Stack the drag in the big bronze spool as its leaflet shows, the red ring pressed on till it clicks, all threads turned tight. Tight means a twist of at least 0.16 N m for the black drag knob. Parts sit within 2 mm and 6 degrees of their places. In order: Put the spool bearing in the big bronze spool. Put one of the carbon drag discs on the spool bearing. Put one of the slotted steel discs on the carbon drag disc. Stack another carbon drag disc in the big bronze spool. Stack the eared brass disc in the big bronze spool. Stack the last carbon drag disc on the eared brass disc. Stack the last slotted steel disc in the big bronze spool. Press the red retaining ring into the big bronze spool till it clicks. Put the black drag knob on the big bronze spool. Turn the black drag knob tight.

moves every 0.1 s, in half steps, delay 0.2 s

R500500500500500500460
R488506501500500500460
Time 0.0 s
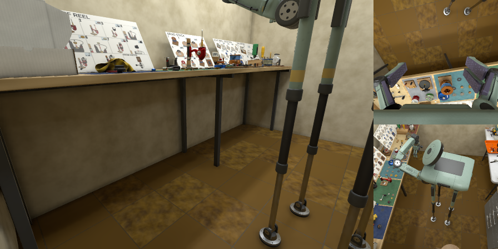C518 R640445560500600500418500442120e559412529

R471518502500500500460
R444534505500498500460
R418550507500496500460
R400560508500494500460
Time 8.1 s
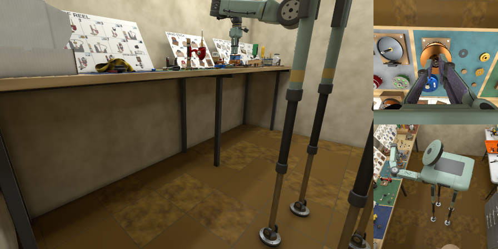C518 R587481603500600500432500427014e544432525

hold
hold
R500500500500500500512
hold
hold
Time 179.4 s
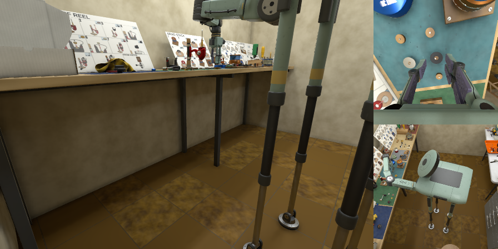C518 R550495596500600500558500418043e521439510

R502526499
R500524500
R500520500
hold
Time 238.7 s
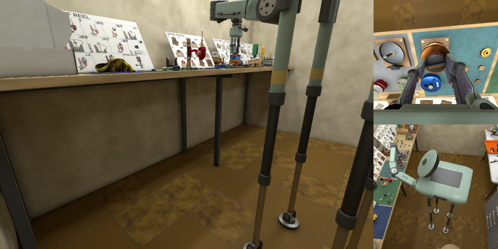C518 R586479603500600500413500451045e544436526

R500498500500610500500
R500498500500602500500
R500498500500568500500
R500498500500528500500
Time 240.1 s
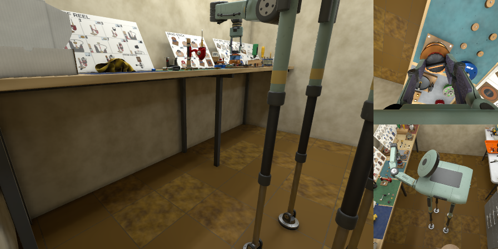C518 R586479603500600500407500536045e543436526

R500500500
hold
hold
hold
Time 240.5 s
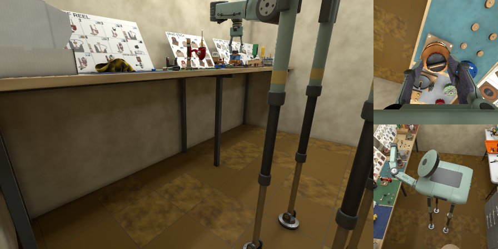C518 R587479603500600500407500536057e544436526

R500500500500476500500e501506502
R500500500500434500500
R500500500500404500500
R500498500500392500500
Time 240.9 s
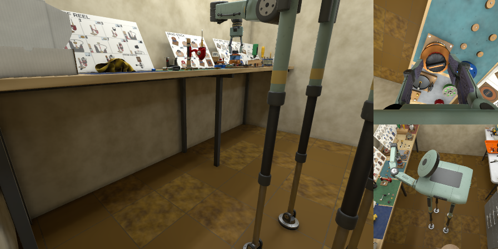C518 R587479603500600500403500525057e544437526

R500500500500390500500
R500500500500390500500
R500500500500392500500
R500500500500390500500
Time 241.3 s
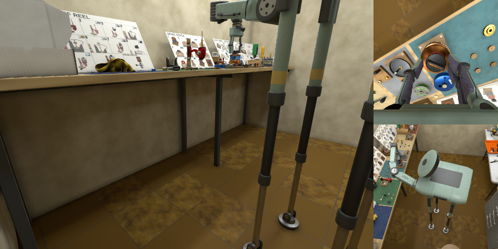C518 R587479603500600500413500451057e544436526

R500500500500390500500
R500500500500390500500
R500500500500392500500
R500500500500390500500
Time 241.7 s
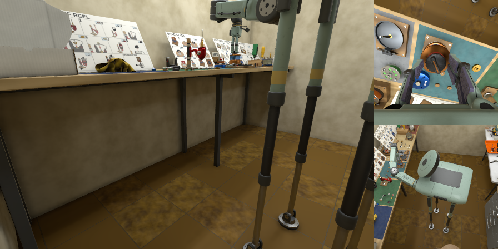C518 R587479603500600500472500404057e544434526

R500500500503390500500e497500500
R500500500501388502500
R500500500500392500500
R500498500500392500500
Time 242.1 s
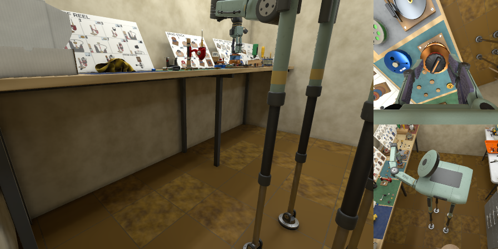C518 R587479603500600500549500413057e544434526

R500500500502392499500
R500500500502392499500
R499500498500388500500
R500500500500390500500
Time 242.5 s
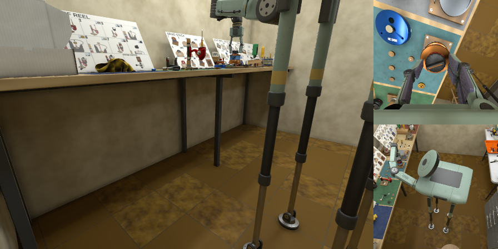C518 R587479603500600500596500472057e544432525

R500500500500388500500
R500500500500392500500
R500500500500390500500
R500500500500392500500
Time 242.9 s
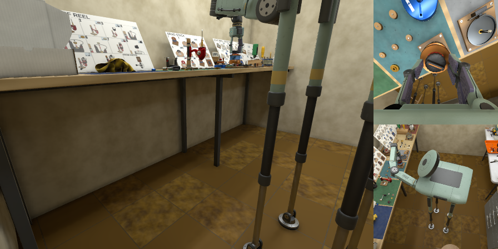C518 R587479603500600500587500549057e544430525

R500500500500392500500
R500500500502392499500
R500500500500412500500
R499500498500454500500
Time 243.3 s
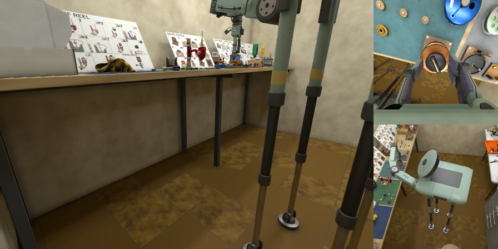C518 R587479603500600500529500596057e544428524

hold
hold
R500500500500500500500
hold
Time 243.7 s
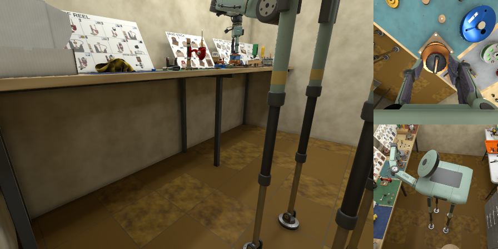C518 R587479603500600500499500600057e544427524

hold
R500500500500500500481
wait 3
R500500500
hold
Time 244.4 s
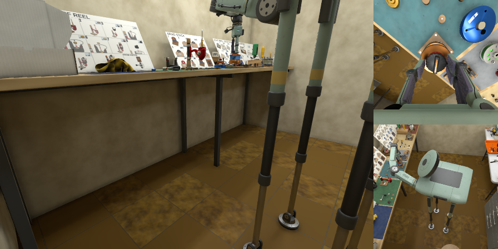C518 R587479603500600500499500600045e544427524

hold
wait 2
R500500500500500500504
R500500500500524500500
R500500500500566500500
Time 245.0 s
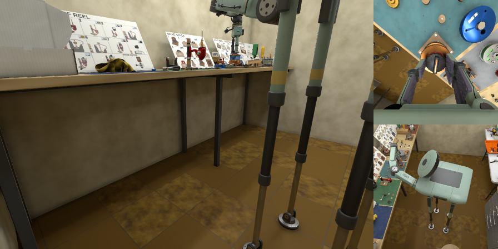C518 R587479603500600500499500600045e544427524

R500500500500598500500
R500500500500608500500
R500500500500608500500
R500500500498610501500
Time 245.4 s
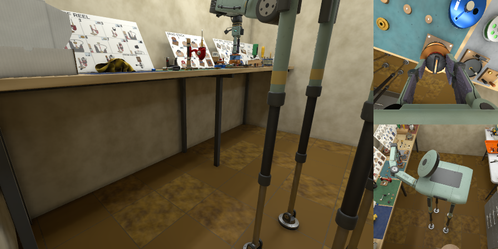C518 R586479603500600500562500578045e544429524

R500500500498610501500
R500500500500612500500
R500500500500610500500
R501500502498612501500
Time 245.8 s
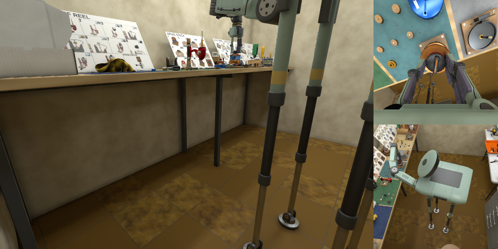C518 R586479603500600500599500512045e543431525

R503498500498610501500
R503498500500610500500
R502498499500612500500
R502498499500610500500
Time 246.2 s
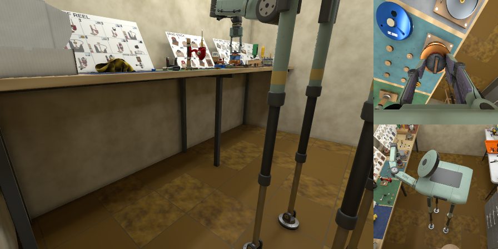C518 R586479603500600500579500439045e544432525

R502498499500610500500
R502498499500610500500
R502498499500612500500
R502498499500610500500
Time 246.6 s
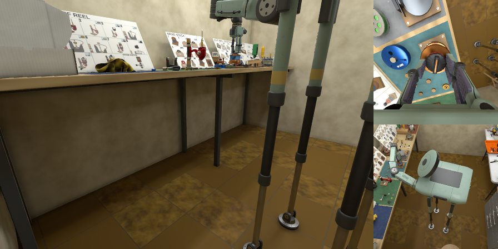C518 R586479603500600500522500402045e544434526

R502498499500612500500
R502498499500610500500
R502498499500610500500
R502498499500608500500
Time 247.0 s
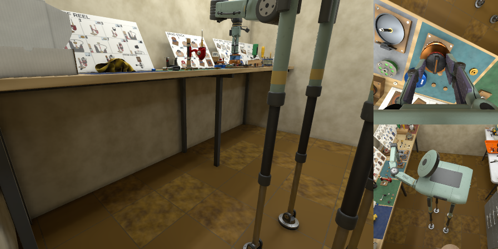C518 R586479604500600500439500421045e544435526

R502498499498610501500
R502498499498612501500
R502498499500610500500
R502498499500608500500
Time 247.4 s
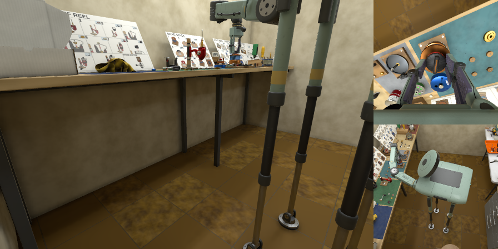C518 R587479604500600500401500486045e544436526

R502498499498588501500
R500498500498546501500
hold
hold
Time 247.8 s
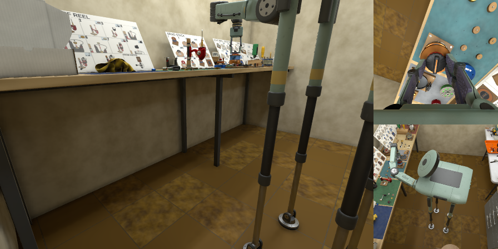C518 R587479603500600500406500535045e544436526

hold
R500498500500500500512
hold
R500500500
hold
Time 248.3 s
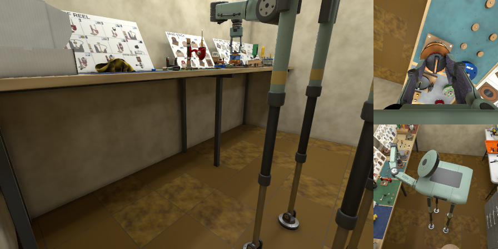C518 R587479603500600500407500536046e544436526

hold
hold
R499500498500476500500e497506500
R499500498500434500500
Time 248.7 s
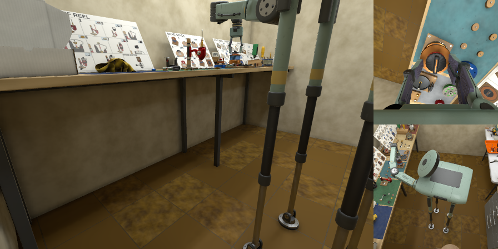C518 R587479603500600500407500535057e544436526

R500500500500404500500
R502500499500392500500
R500500500500390500500
R500500500500390500500
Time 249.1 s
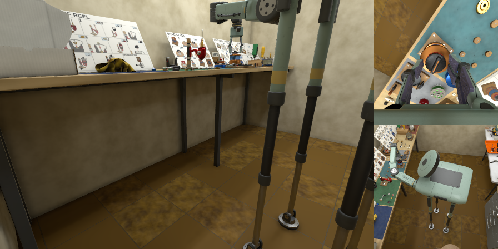C518 R587479603500600500401500488057e544436526

R500500500500390500500
R500500500501392502500
R500500500501392502500
R500500500502390499500
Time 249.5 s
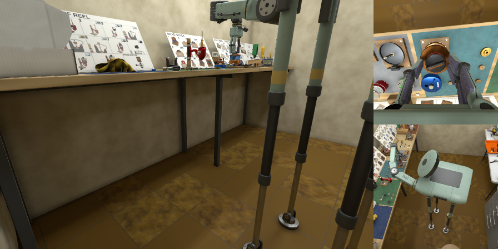C518 R587479603500600500438500422057e544435526

R500500500502390499500
R500500500500390500500e500502500
R500498500500390500500
R500500500500390500500
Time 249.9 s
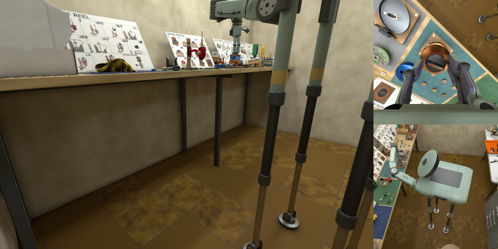C518 R587479603500600500520500402057e544434526

R498500501500392500500
R500500500502390499500
R500500500502390499500
R500500500500390500500
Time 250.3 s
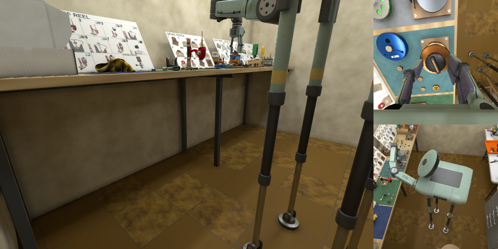C518 R587479603500600500577500436057e544433526

R500500500500390500500
R500500500500390500500
R499500498500392500500
R500500500500390500500
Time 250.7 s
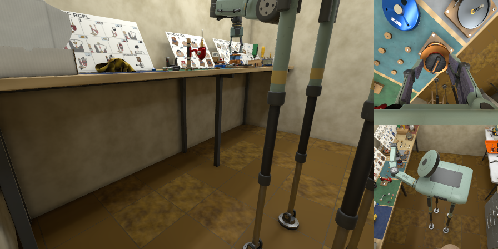C518 R587479603500600500600500509057e544432525

R500500500500390500500
R500498500500390500500
R500500500500392500500
R500500500500390500500
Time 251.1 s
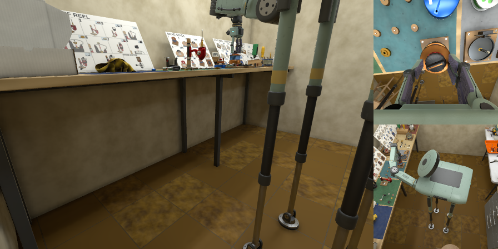C518 R586479603500600500557500582057e544430525

R500500500502414499500
R500500500500454500500
R500500500500488500500
hold
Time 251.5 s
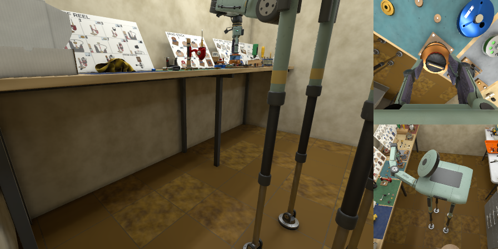C518 R587479603500600500503500600057e544428524

hold
R500500500500500500481
hold
hold
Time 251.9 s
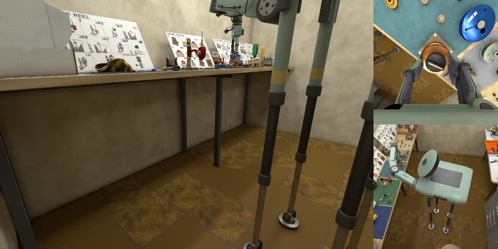C518 R587479603500600500501500600056e544428524

hold
R500500500
hold
hold
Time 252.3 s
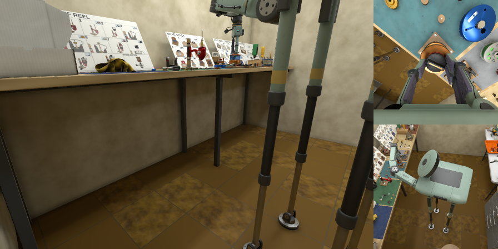C518 R587479603500600500501500600045e544428524

hold
R500500500500524500500
R500500500500566500500
R500500500500598500500
R500500500500608500500
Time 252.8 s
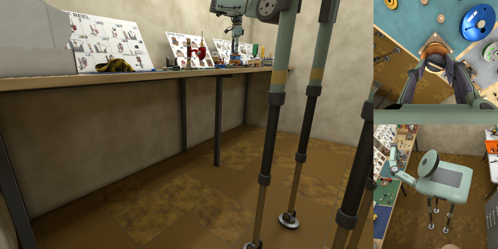C518 R587479603500600500512500599045e544428524

R500500500500610500500
R500500500500610500500
R501500502500608500500
R501500502498610501500
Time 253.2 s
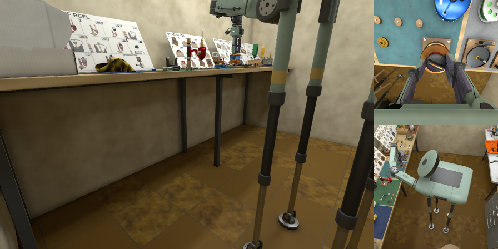C518 R586479603500600500577500563045e543430525

R501500502500608500500
R503500500500610500500
R502500499500610500500
R503500500500610500500
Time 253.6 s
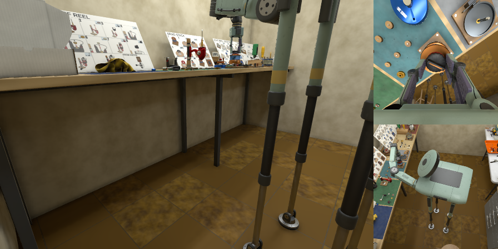C518 R586479603500600500600500491045e543432525

R503500500500610500500
R503500500500610500500
R502498499500612500500
R502498499500610500500
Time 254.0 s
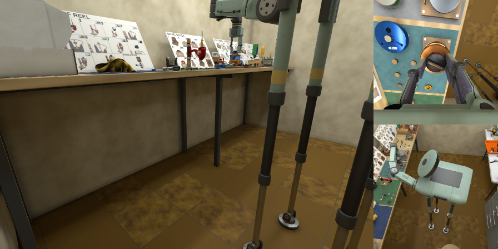C518 R586479603500600500557500418045e543433525

R502498499500610500500e501514504
R502498499500610500500
R502498499500608500500
R502498499500608500500
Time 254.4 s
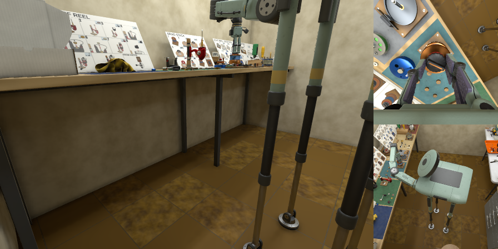C518 R586479604500600500491500400045e544436526

R502498499500610500500
R502498499500610500500
R502498499500610500500
R502498499500610500500
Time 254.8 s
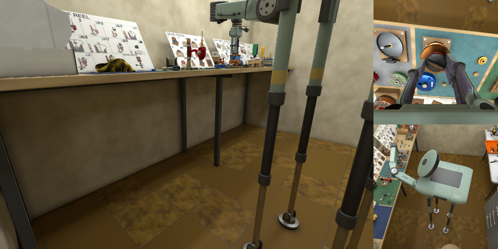C518 R586479604500600500418500442045e544436526

R500498497500608500500
R500498497500608500500
R500498497500586500500
R500498500500544500500
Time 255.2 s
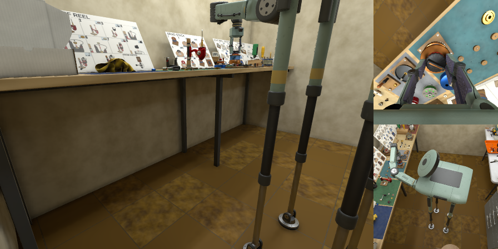C518 R587479603500600500400500507045e543437526

R500498500500512500500
hold
hold
R500498500500500500512
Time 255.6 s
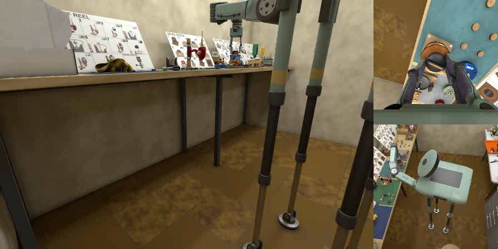C518 R587479603500600500407500536045e544437526

hold
R500500500
hold
hold
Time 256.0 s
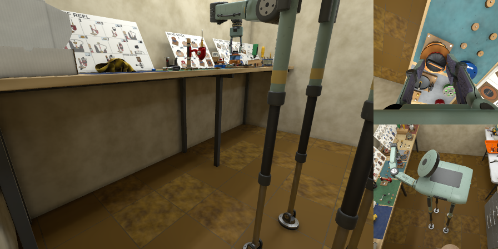C518 R587479603500600500407500536057e544437526

hold
R499500498500474500500
R500500500500430500500
R500500500500398500500
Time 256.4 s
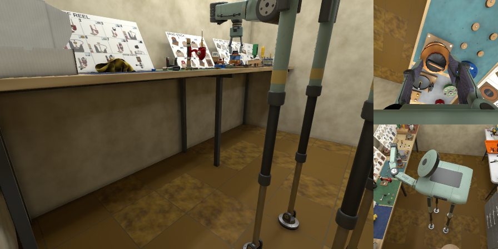C518 R587479603500600500403500524057e543437526

R500500500500384500500
R500500500500382500500
R500500500500382500500
R500500500500382500500e500504500
